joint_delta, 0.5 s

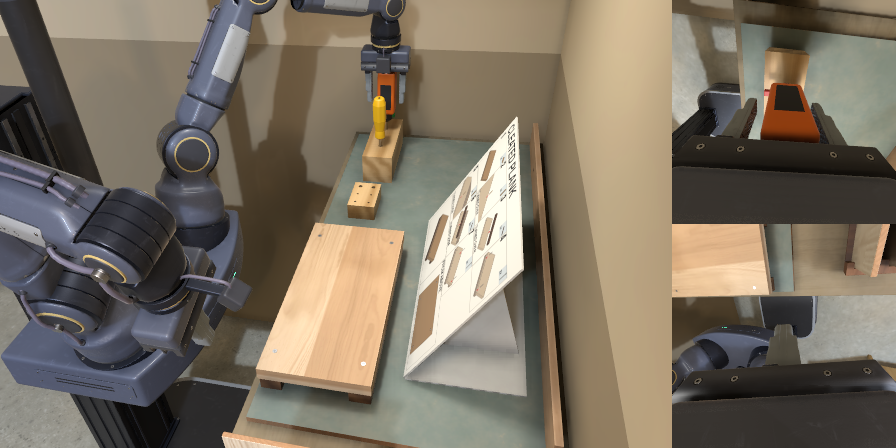R joints -5 -8 -16 105 -4 83 -10, 319 -290 261, 0 31 -95, 0 -95 -31, 0. L joints 37 24 -5 68 -13 75 51, 406 571 170, 0 -1 -100, 100 1 0, 66. Torso joints 523. Base. Camera 617 -713 798, -21 76 -61, 97 23 -6

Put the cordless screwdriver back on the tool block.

R500499500500500500500501 L469457498405495642495514 B500500500
